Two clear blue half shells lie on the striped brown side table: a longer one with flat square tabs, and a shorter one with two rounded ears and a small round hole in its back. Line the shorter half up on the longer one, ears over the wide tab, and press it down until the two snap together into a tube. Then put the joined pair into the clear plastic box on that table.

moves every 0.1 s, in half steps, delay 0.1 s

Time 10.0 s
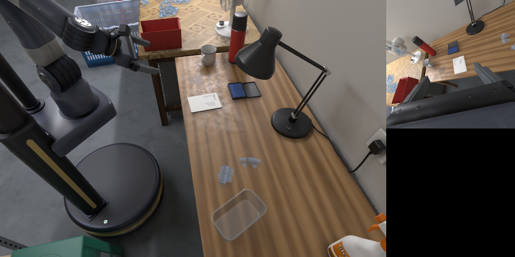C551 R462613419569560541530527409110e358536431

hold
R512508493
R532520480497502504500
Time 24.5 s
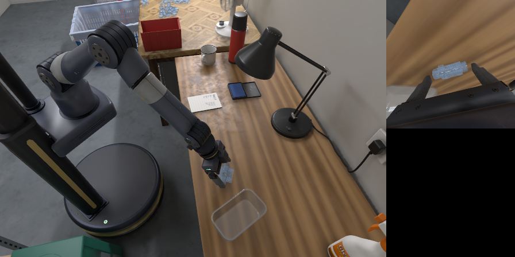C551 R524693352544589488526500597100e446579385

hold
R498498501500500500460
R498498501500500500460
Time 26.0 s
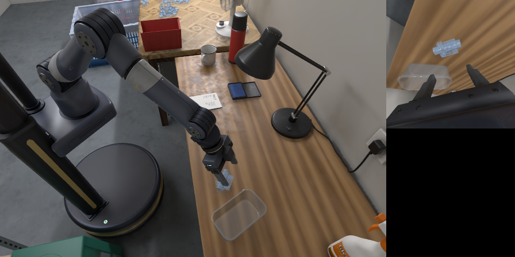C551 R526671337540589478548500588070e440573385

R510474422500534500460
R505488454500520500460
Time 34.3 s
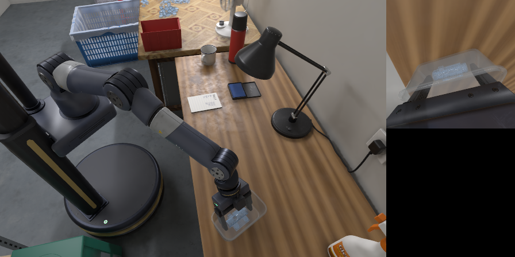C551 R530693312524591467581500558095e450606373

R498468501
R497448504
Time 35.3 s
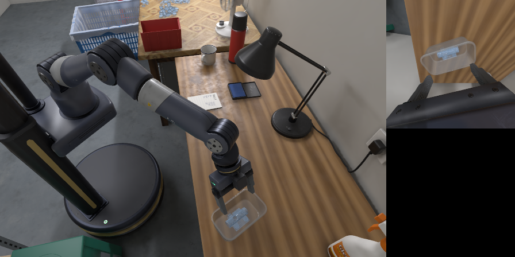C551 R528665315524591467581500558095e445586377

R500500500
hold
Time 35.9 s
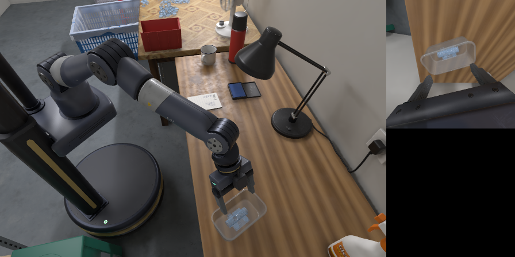C551 R528665315524591467581500558095e445586377

hold
hold
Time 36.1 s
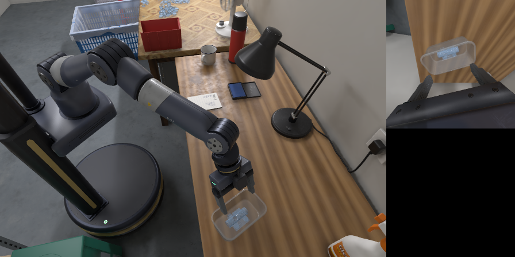C551 R528665315524591467581500558095e445586377

done
